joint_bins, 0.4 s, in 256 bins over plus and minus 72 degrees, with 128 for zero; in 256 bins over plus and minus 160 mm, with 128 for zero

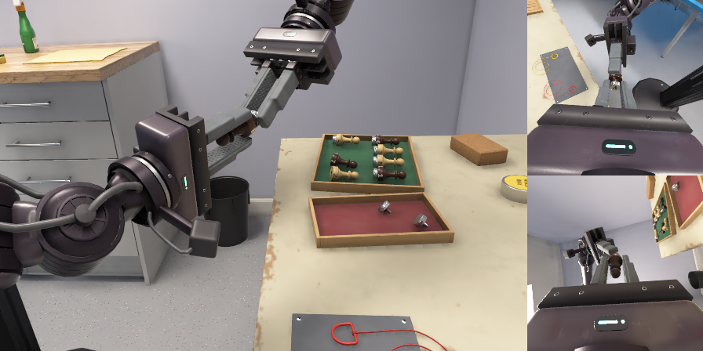R joints 47 5 -67 74 -24 30 -39, 447 283 192, -12 98 13, -19 10 -98, 26. L joints -6 113 -16 105 -17 60 -124, 441 317 202, 11 -80 -58, -99 -14 0, 19. Torso joints 690. Camera 803 -10 350, -67 61 -43, 69 72 -5

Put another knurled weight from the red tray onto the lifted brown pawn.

118 120 149 123 102 121 197 0 128 128 128 128 128 128 128 0 128
